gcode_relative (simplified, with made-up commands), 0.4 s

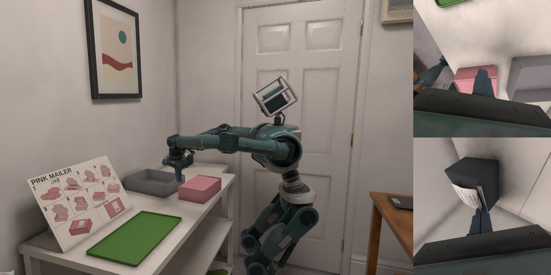R 649 -568 97, 27 -74 -61, 21 67 -72, 0. L 557 174 143, -6 -17 -98, 73 -68 7, 0. Base. Camera 369 1450 574, 4 -99 -17, -100 -3 -1

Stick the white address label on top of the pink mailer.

T1 G91 G1 X-1.8 Y-8.2 Z21.5 A0.0 B0.0 C0.0 S0.2
T2 G91 G1 X0.0 Y0.0 Z0.0 A0.0 B0.0 C0.0 S0.2
